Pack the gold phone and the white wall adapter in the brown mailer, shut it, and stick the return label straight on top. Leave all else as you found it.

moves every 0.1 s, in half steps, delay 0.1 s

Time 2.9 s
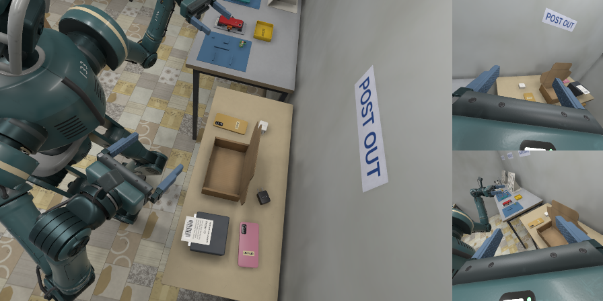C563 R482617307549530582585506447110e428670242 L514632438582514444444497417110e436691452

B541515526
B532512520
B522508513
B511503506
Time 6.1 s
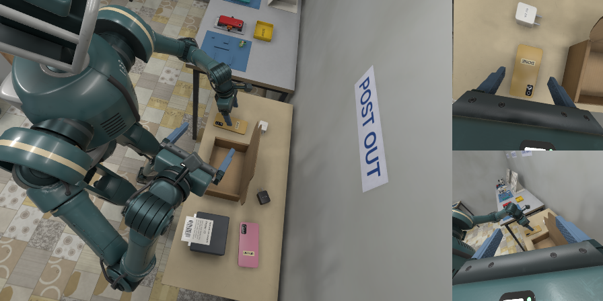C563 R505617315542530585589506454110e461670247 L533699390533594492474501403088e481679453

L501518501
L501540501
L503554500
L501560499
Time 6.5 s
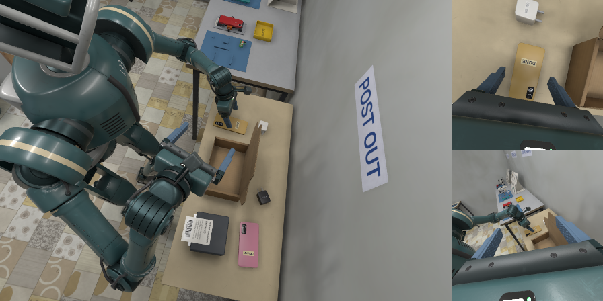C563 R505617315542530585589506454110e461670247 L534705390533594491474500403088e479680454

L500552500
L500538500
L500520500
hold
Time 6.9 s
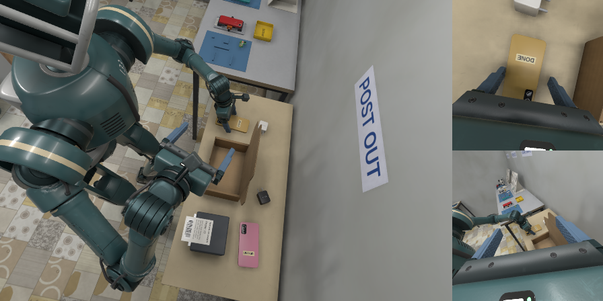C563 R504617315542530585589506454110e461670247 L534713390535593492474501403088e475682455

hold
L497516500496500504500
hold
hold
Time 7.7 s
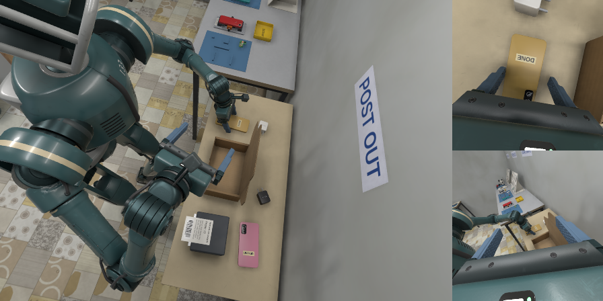C563 R504617315542530585589506454110e461670247 L534713390535594493474502403088e475682455

L509482508496498502500
L513498510
L510518507
L503528503
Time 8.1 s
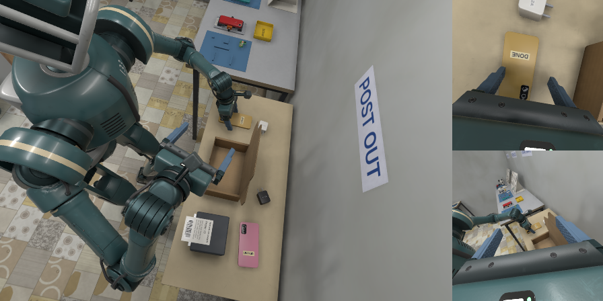C563 R505617315542530585589506454110e461670247 L536712392533594491475500403088e476681456

L500518500
L499516501500500503500
hold
hold
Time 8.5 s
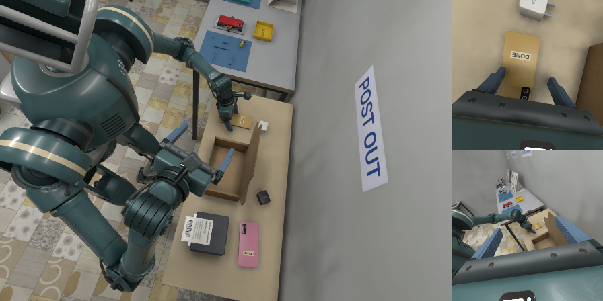C563 R504617315542530585589506454110e461670247 L536713392534594492475501403088e475681456

L503496506497496503500
L507480513497494503500
L516482518497492500500
L519498521499492501500
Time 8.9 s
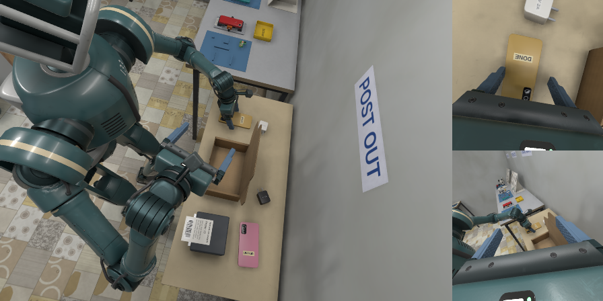C563 R505617315542530585589506454110e461670247 L537711394534594493478500402088e476680456

L512520514
L504530504
L500522500
hold
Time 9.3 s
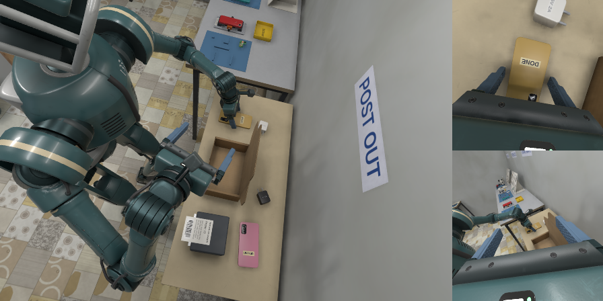C563 R505617315542530585589506454110e461670247 L539715396533594493481500402088e475680457

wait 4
L497502500
hold
hold
hold
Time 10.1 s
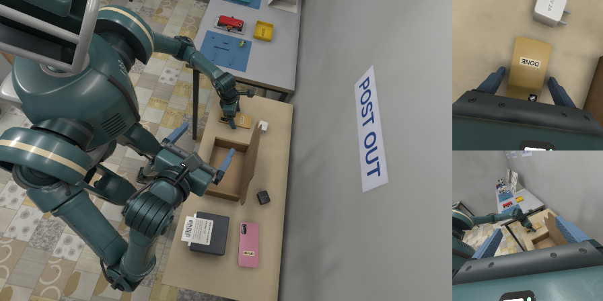C563 R505617315542530585589506454110e461670247 L539715396534594493480500402088e475680457

L500502500500500500472
hold
hold
hold
hold
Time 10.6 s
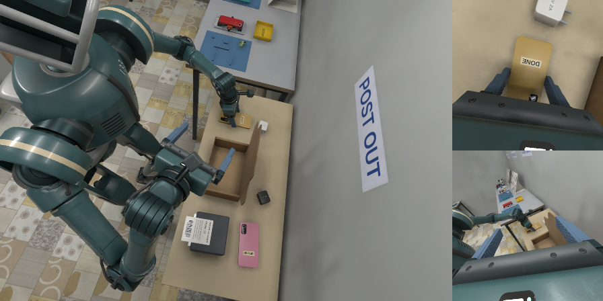C563 R505617315542530585589506454110e461670247 L539715397534594494480501402070e475680457

hold
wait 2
L500478497
L499454499
L491442495500510500500
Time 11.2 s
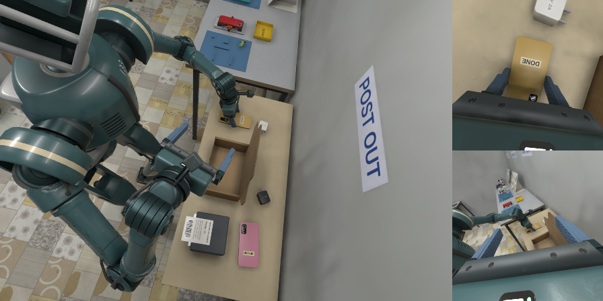C563 R505617315542530585589506454110e461670247 L539714396533594494480500402070e475680457

L483444486500520500500
L478448477501528499500
L474452470501534499500
L472456463500536500500
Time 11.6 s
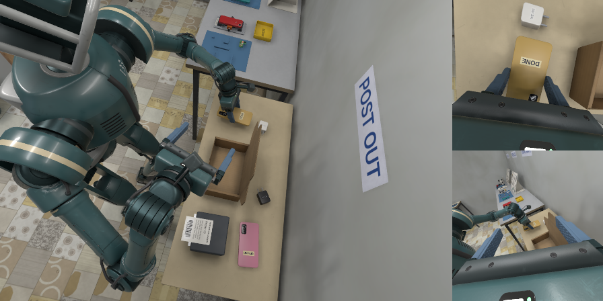C563 R505617315542530585589506454110e461670247 L536702393532594489467500406070e479677457

L475458460500538500500
L477462454500538500500
L480464451500536500500
L481468447500536500500e536482476
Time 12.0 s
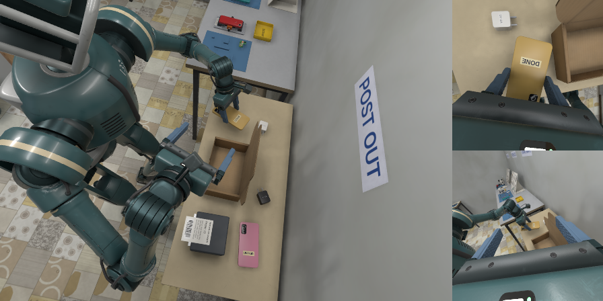C563 R505617315542530585589506454110e461670247 L530693384528594481442501419070e484674454

L483470445500536500500e537478475
L487474444500536500500e539474476
L488480442500536500500e539478471
L490484441499536501500e534488461
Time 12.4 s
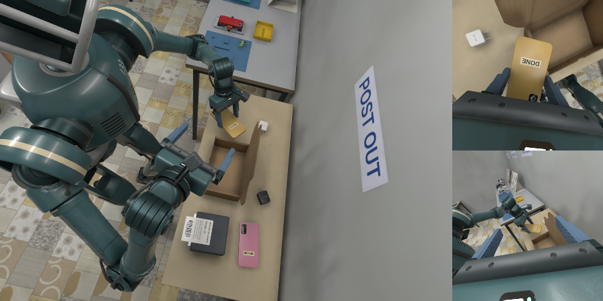C563 R505617315542530585589506454110e461670247 L527686372522594474422501438070e493670448

L491486439499536501500
L495492438500536500500
L495498438499536499500
L498502438499538499500
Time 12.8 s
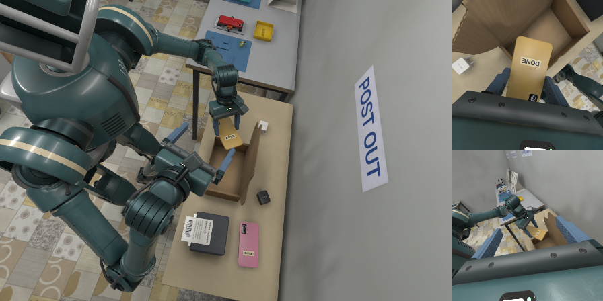C563 R505617315542530585589506454110e461670247 L525683358513594469408500462070e500668439

L501508441500536500500
L503514442500536500500
L504520443499536499500
L504528449499536499500
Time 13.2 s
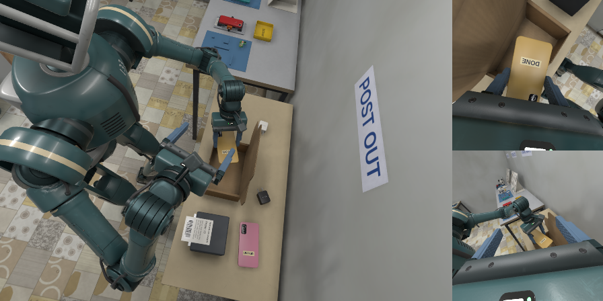C563 R505617315542530585589506454110e461670247 L525685345503594466401500490070e504668427

L506532456500534500500
L506528467500526500500
L506522479499518499500
L504512490499510499500
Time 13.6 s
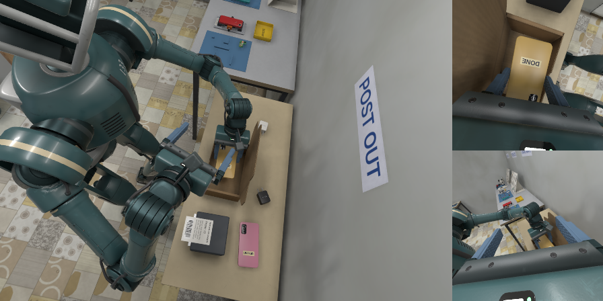C563 R505617315542530585589506454110e461670247 L526692335494594466401499515070e506668419

hold
hold
hold
hold
L501516499
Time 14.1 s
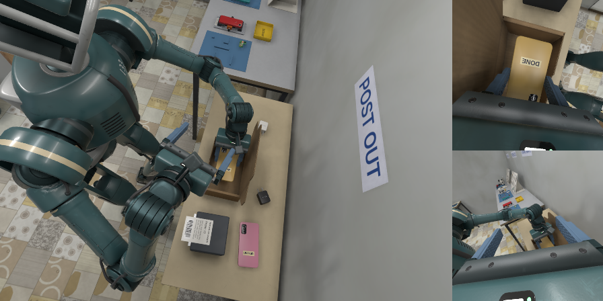C563 R505617315542530585589506454110e461670247 L526694334493594466402500519070e506668418

L503534494
L501552496
L501560499
L501562501
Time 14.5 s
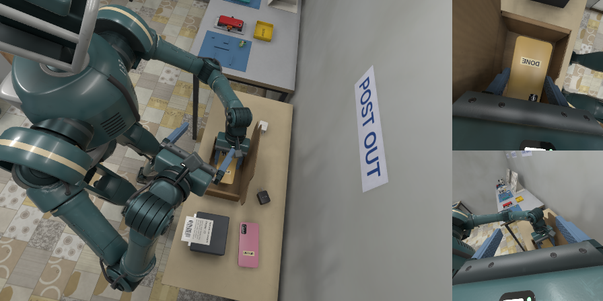C563 R505617315542530585589506454110e461670247 L527701333493594466402500519070e504671418

L500556500e483526500
L500544500
L500530500500500500510
L500516500
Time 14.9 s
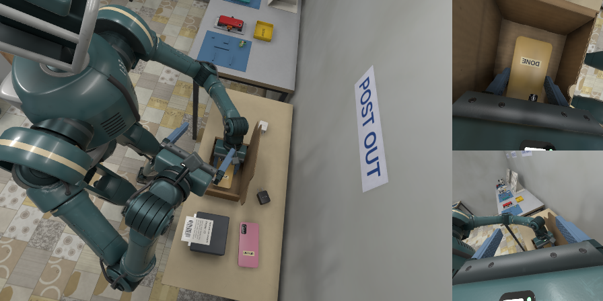C563 R505617315542530585589506454110e461670247 L527713333493594466402500519070e501676419

hold
hold
hold
hold
L497482500
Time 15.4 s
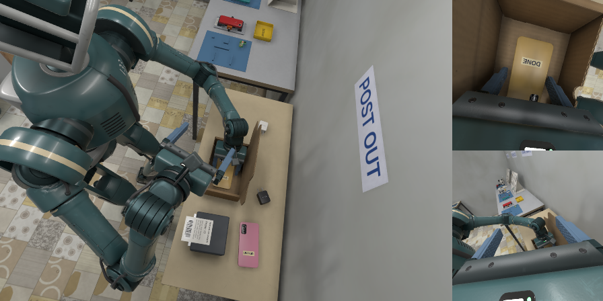C563 R505617315542530585589506454110e461670247 L527715333494594466402500519079e501676419

L497456500
L500426500
L499412504500500500481
L491416521
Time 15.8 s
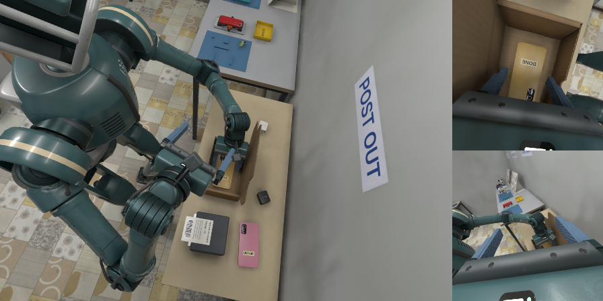C563 R505617315542530585589506454110e461670247 L527703333494594466402500519080e503673419

L481432543500502500500
L479452569499504501500
L483468585e481498573
L493480595499504501500
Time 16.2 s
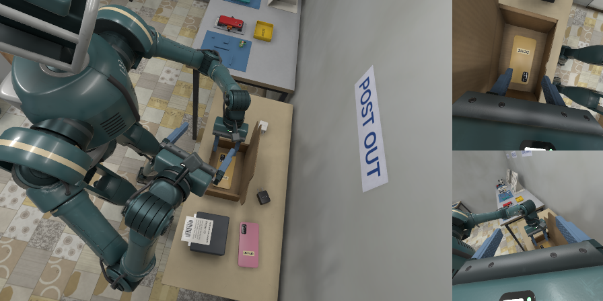C563 R505617315542530585589506454110e461670247 L523689345493594466402500520061e505668426

L506488596496504502500
L520494596496504502500
L532500594499504501500
L548506586499504501500
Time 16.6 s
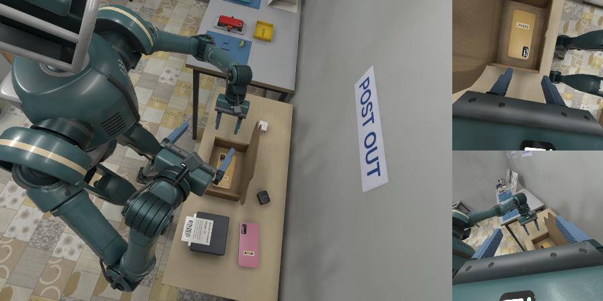C563 R505617315542530585589506454110e461670247 L526686366492593463403501523061e498666444

L560512576499504501500
L571516564499504501500
L581520554
L589526540499502499500
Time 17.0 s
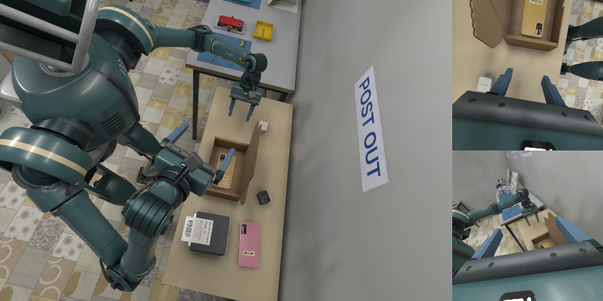C563 R505617315542530585589506454110e461670247 L539689382489592462403500526061e494663452

L593530524497504500500
L594530511
L589530502499502499500
L572524496500502497500
